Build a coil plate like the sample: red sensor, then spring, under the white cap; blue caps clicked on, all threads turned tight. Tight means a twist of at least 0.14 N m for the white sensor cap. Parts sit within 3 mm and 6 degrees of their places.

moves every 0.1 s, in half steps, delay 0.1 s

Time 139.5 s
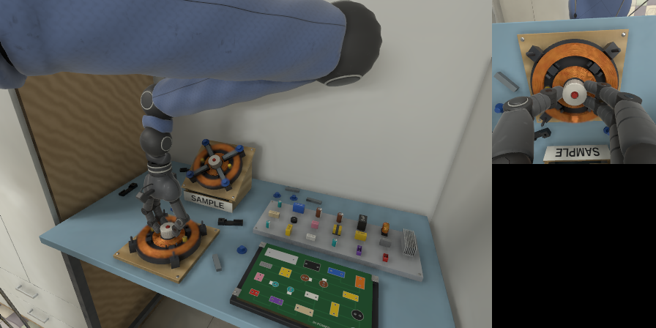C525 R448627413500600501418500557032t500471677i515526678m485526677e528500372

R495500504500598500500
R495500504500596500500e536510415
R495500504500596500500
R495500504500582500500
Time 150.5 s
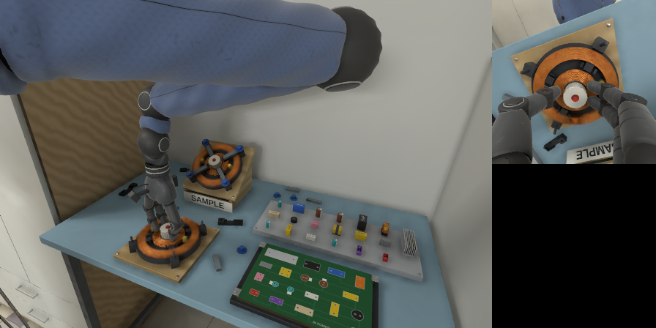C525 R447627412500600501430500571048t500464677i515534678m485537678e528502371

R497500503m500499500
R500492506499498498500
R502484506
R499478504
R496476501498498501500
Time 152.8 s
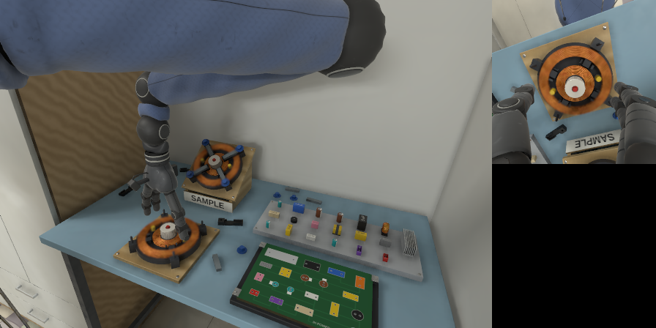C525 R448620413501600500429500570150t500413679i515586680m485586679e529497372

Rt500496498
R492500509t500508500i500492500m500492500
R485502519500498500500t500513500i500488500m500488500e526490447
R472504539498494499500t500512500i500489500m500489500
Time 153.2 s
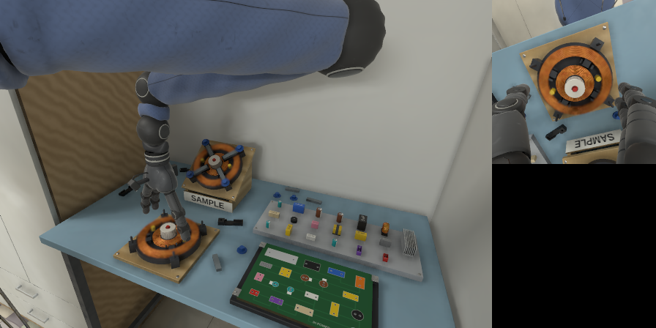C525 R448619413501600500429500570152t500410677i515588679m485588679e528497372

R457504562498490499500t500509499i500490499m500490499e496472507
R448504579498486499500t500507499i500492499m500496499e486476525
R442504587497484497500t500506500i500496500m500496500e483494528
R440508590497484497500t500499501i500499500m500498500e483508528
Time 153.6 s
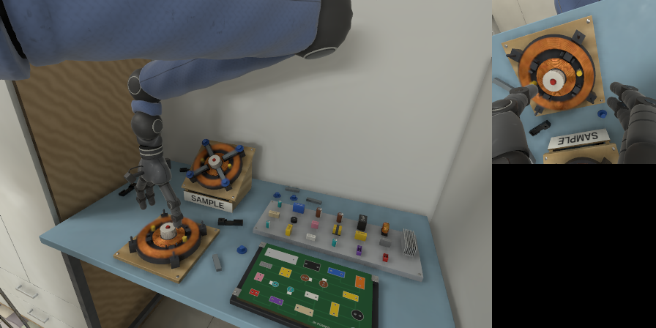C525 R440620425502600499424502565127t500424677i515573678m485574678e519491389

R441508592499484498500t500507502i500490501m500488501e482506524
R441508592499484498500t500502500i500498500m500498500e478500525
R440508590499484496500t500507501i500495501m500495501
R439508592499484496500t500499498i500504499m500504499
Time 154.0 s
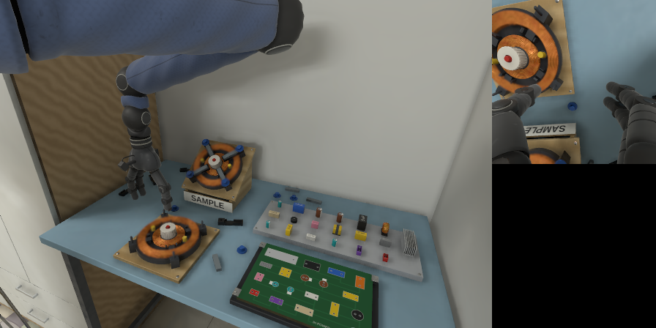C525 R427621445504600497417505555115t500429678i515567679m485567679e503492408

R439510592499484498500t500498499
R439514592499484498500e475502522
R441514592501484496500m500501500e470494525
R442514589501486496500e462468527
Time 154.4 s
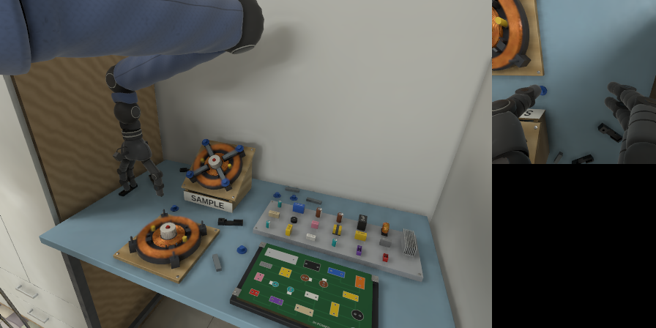C525 R414623464507600496411508545120t500428677i515570678m485570678e485494424

R445518584501486496500e461464525
R452516572501486498500e478484510
R465520552501490498500e508502498
R480520533e530506487
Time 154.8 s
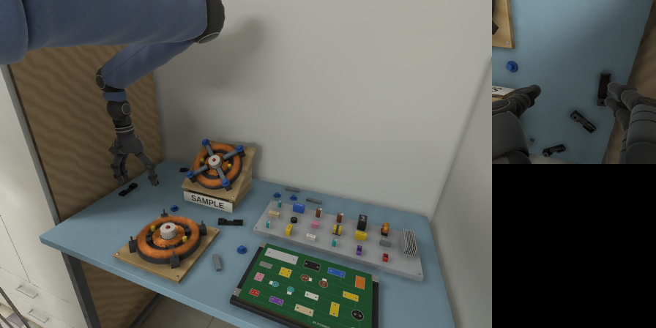C525 R403626482510599496407511535120t500428677i515571678m485571678e464491436

R492514517502498499500e546496479
R496520501
hold
hold
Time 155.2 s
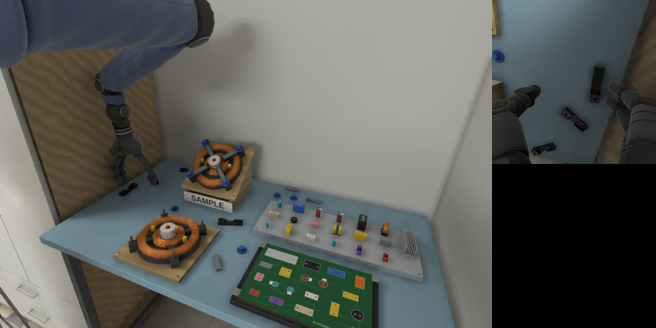C525 R400629486510599496406511532120t500428677i515571678m485570678e460493438

hold
hold
hold
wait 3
R500502500
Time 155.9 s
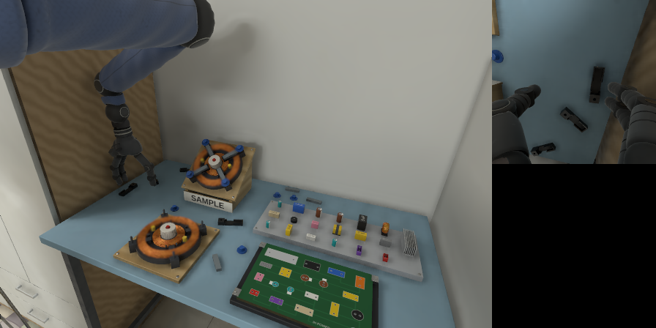C525 R400630486510599497406511533120t500428677i515571678m485570678e460493438

hold
hold
hold
R497512503
R497520503
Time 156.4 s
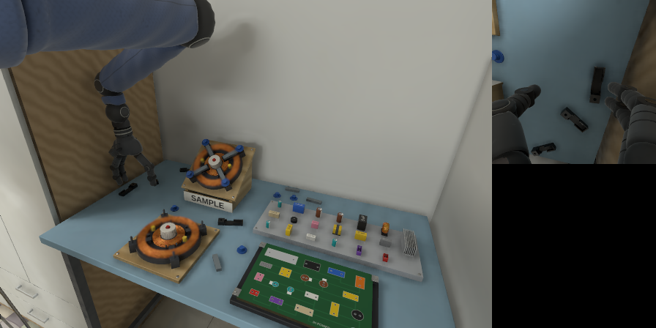C525 R400630486510599497406511533120t500428677i515571678m485570678e460493438

R496526501
R498526501
R498524501
R500518500
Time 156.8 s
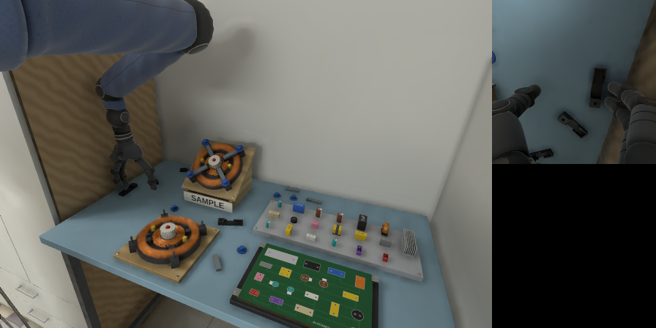C525 R400635487510599497406511533120t500428677i515571678m485570678e459497439

R504510499
R508504498
R515502496
R521502492
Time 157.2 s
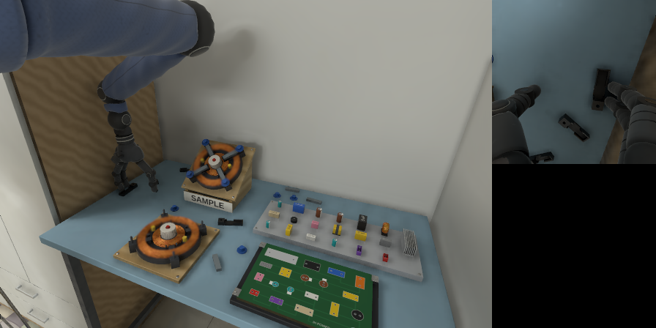C525 R401636486510599497406511533120t500428677i515571678m485570678e460498438

R524502491
R525502493
R523502493
R521504492e572484461
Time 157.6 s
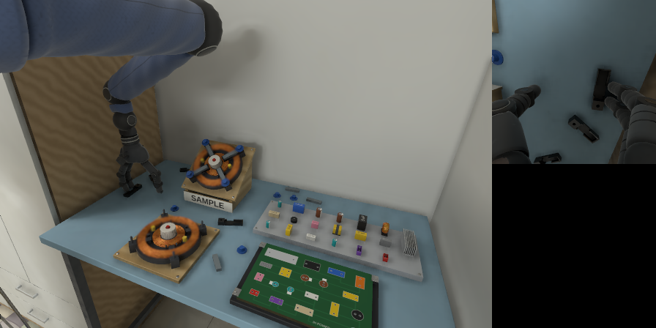C525 R407636484510599497406511533120t500428677i515571678m485570678e465497436

R519504493e570484461
R515502496e568486462
R504494499
R497484503
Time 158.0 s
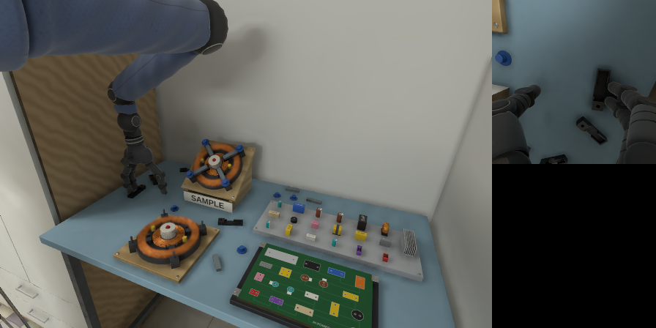C525 R411636482510599497406511533120t500428677i515571678m485570678e468496434

R493472504
R493470504
R497480503
R498494501
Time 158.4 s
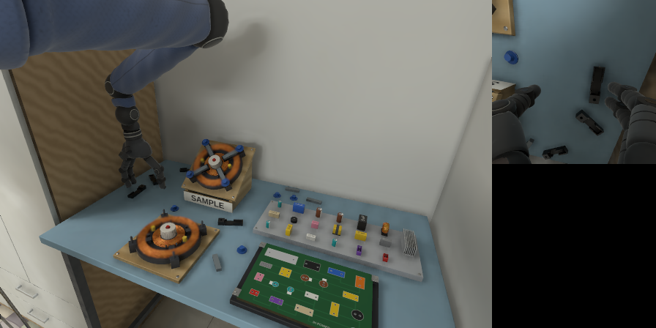C525 R410630483510599497406511533120t500428677i515571678m485570678e468493434

hold
hold
Rt500505500i500495500m500496500
R496502501t500513500i500487500m500488500
R495504504501500502500i500487500m500488500
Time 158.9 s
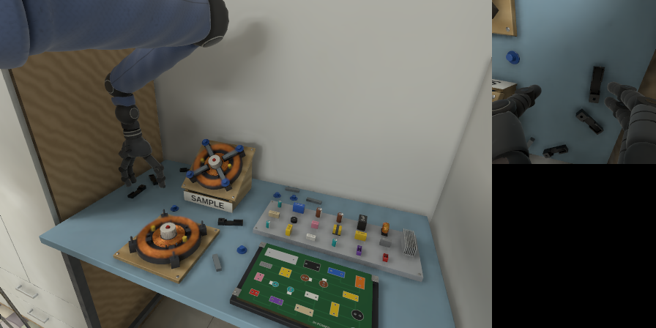C525 R410629483510599497406511533116t500430677i515568678m485568678e468492434

R495504505i500487500m500488500
R495504505t500504500i500487500m500488500
R493504506501502502500t500503500i500487498m500488500
R490504507t500506499i500488492m500488494
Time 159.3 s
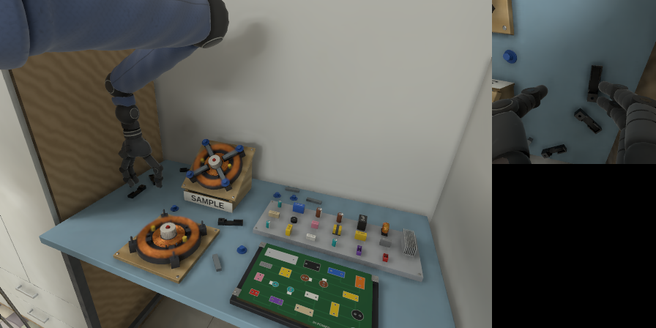C525 R409630484509600497406510533089t500441677i515551678m485553678e468493434

R490504509501500502500t500508500i500487486m500488489
R488506510501500504500t500509499i500488485m500487483
R489508512501500504500t500512492i500489490m500489487
R489508512501500504500t500512488i500491496m500490493
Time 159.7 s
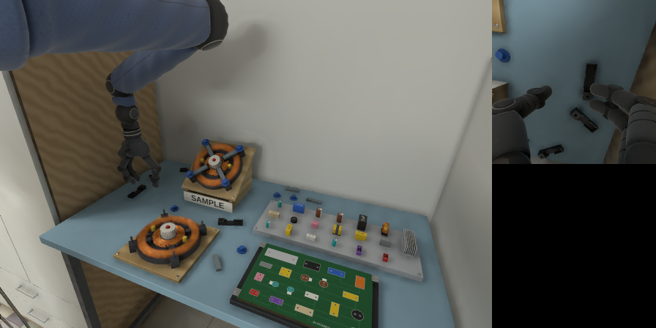C525 R407630486507600498406507533062t500450676i515534663m485535664e468494434

R487508512501500504500t500513484i500498499m500497498
R487508512503500503500t500511489i500497500m500496500e554494470
R487508512503500503500t500508494m500497500
R489508512t500506499
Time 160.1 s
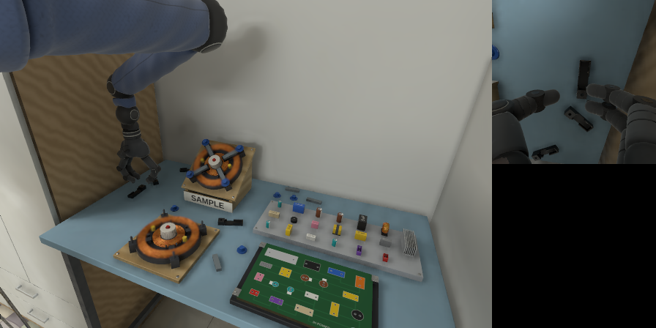C525 R404632488504600499406504533040t500467659i515529660m485529660e467495435

R488510510501500504500t500496504i500497499m500498499
R490510509t500502501i500493497m500493497
R494510508501500502500t500501499i500500499m500499500
R493510506501500502500t500504498i500502501m500501501
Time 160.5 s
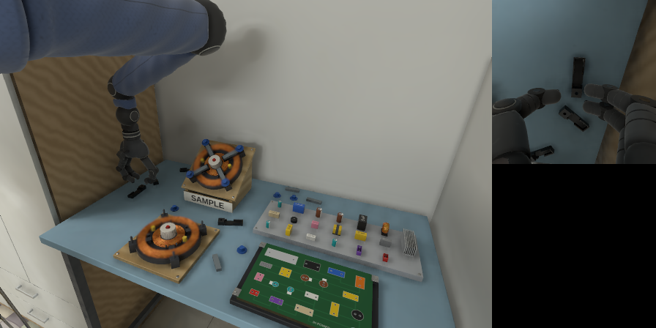C525 R402633490502600500406502534033t500468661i515524659m485524659e467497435

R493510504
R495508504
R495508504t500501499
R497508503
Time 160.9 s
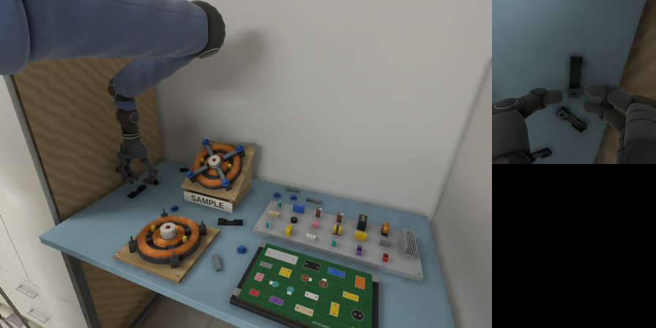C525 R401634491501600500406501534033t500471659i515527660m485526660e466498435

R499508502501500502500
R499508502
hold
R498506501
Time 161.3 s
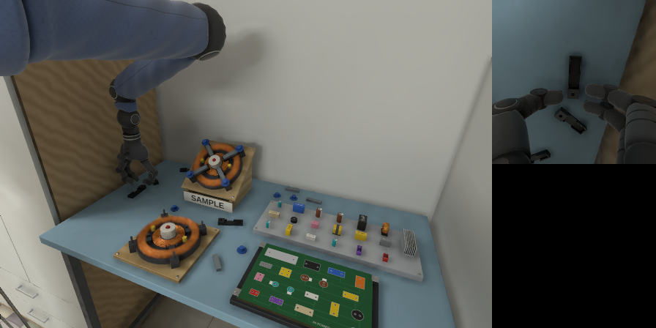C525 R401636491500600500406500533033t500472658i515527660m485526660e467500435

hold
R499506502
hold
R498506501
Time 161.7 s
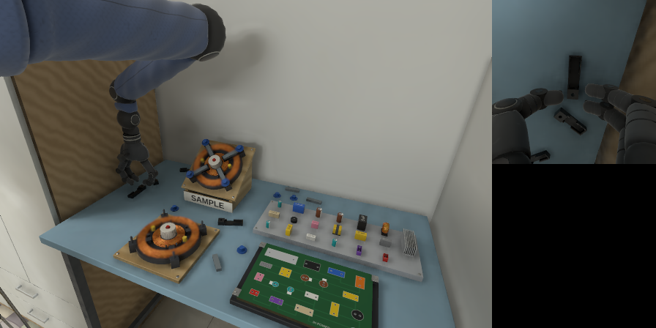C525 R401636491500600500406500534033t500472658i515527660m485526660e467500435

hold
hold
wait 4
R500514500
R500524500
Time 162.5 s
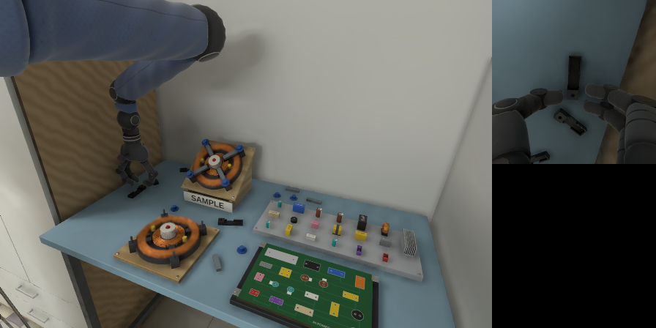C525 R401637491500600500406500534033t500472658i515527660m485526660e466500435

R500528500
R498526501
R498520501
R498514501
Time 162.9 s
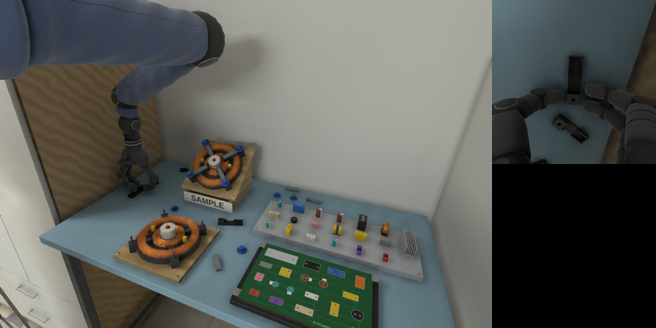C525 R401642491500600500406500534033t500472658i515527660m485526660e466504435

hold
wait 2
R499506502
hold
Ri500501500
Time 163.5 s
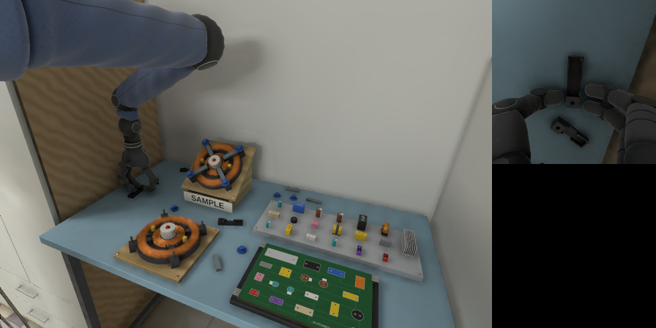C525 R401643491500600500406500533032t500472658i515526660m485526660e466505435

R500506500
Rm500501500
Rm500501501
Rt500504501i500497501m500497501
Rt500505501i500496501m500496501
Ri500496500m500496500
Rt500503500i500495500m500495500
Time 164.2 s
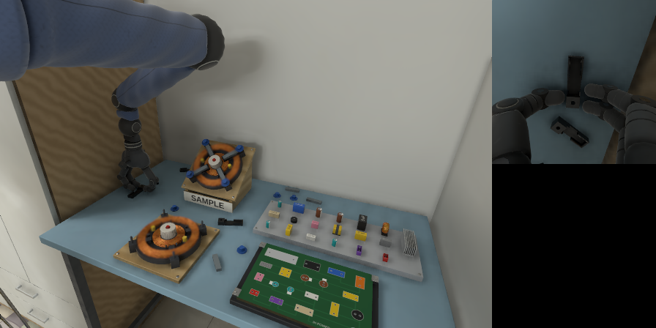C525 R401643491500600500406500533028t500475659i515525660m485525660e466505435

Rt500502500i500495500m500495500
Rt500502500i500495500
Rt500503500i500495500m500495500
Rt500498500i500495500m500501500
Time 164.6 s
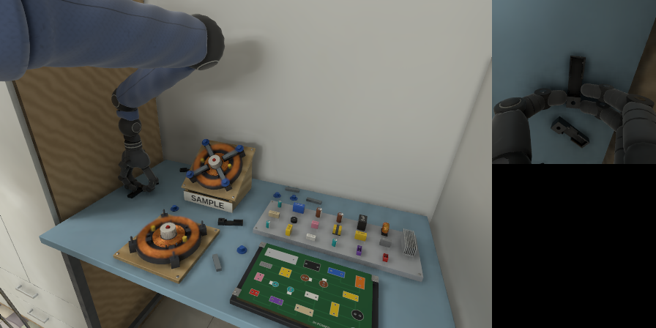C525 R401643491500600500406500534020t500477658i515520660m485520660e466505435

Rt500500499i500500499m500499500
Rt500502498i500499499m500498499
Rt500505498i500498499m500497499
Rt500505498
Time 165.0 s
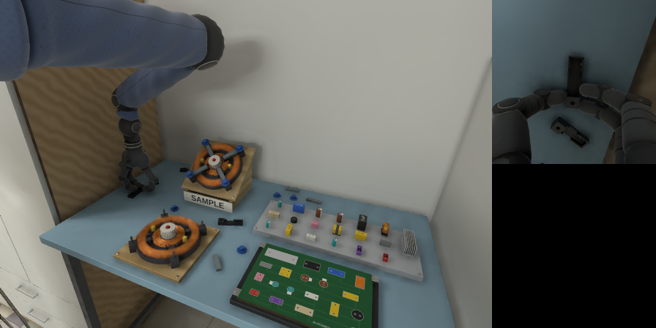C525 R401643491500600500406500534019t500477658i515518659m485519659e466505435

Rt500505499i500496499m500496499
R498498501e553484473
R498492501e549476476
R499484502t500505498m500495498e554474472
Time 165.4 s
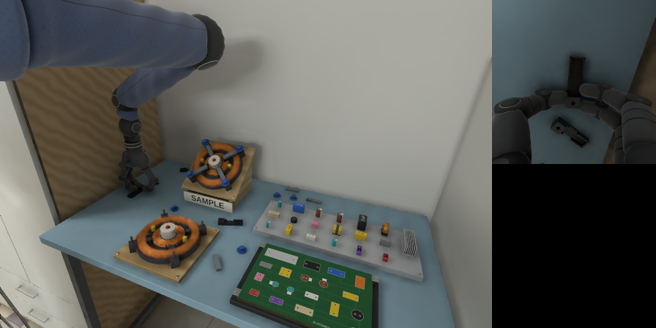C525 R401643491500600500406500534017t500479658i515518660m485518660e466505435

R499482502i500495498
R498488501
hold
hold
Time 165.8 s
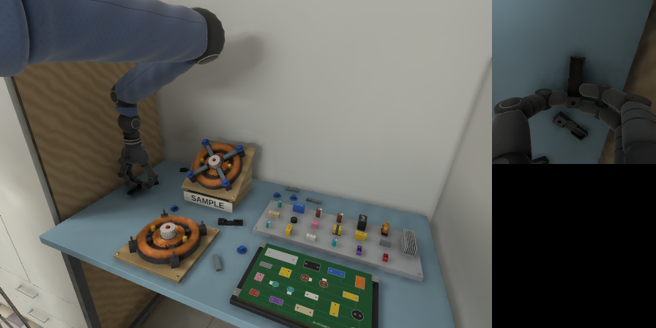C525 R401639491500600500406500534017t500479658i515518660m485518660e466502435

hold
R501492498
R507482490499496498500
R522474469499486498500
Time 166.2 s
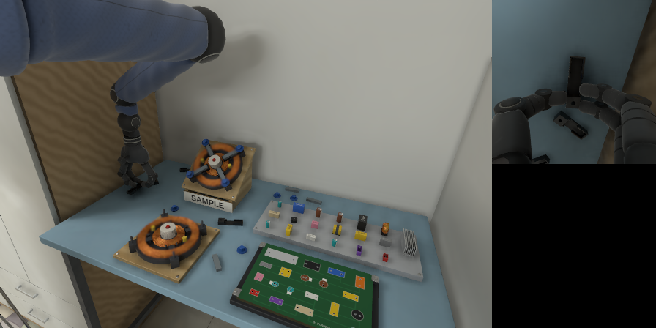C525 R401638491500600500406500533017t500479658i515518660m485518660e466501435

R537472446500478500500
R548470428500472500500
R552474419498470501500
R554478418498468499500e612446418
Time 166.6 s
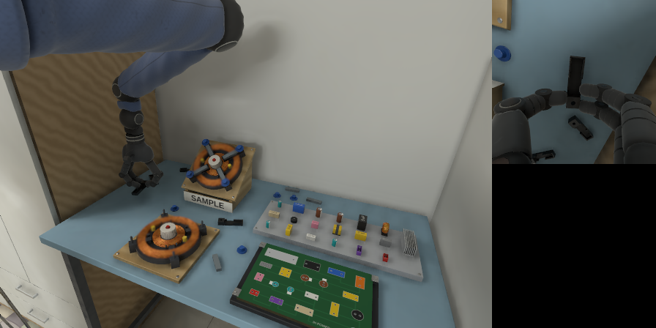C525 R410631478501600501401500516017t500479658i515518660m485518660e477494429

R556480418498466499500e610444413
R556482418498466499500e614456403
R555484414498468499500e614462397
R557486415498468499500e609462394
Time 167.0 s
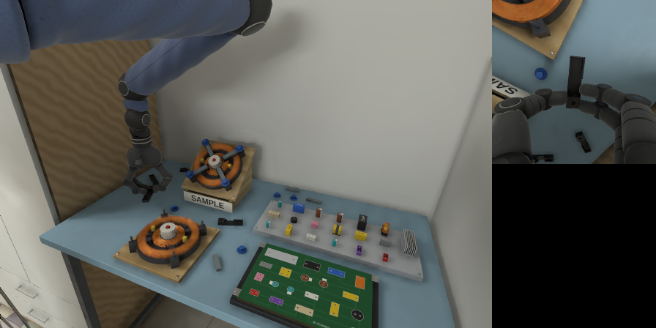C525 R423627460501600501400501491017t500479658i515518660m485518660e491485419

R556488418498466501500e606468389
R552494421498468499500e601478388
R548498428499472498500
R535504447498478499500e594510390
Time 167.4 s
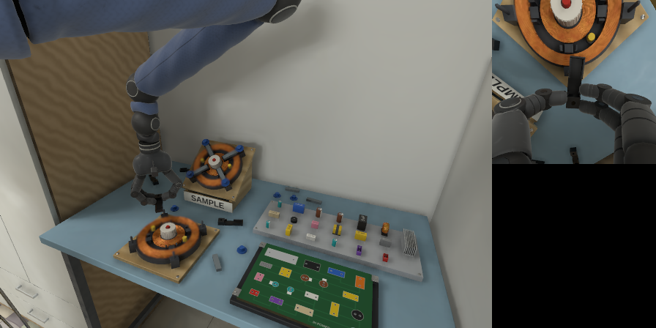C525 R435624442501600502405502468017t500479658i515518660m485518660e504478406

R521510465498486501500e585534397
R510514483e569532414
R503514495499498498500e556522428
R498510501e548512436
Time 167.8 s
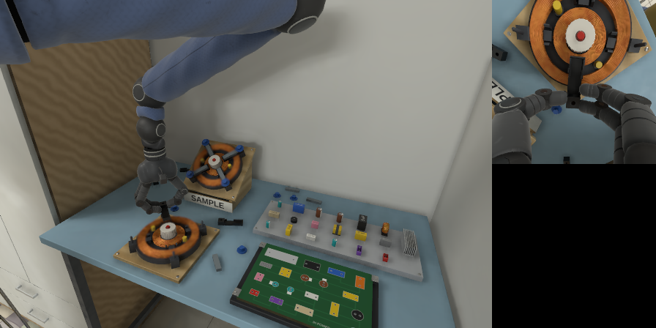C525 R440626435501600501409501460017t500479658i515518660m485518660e512482398

Re545500439
hold
hold
hold
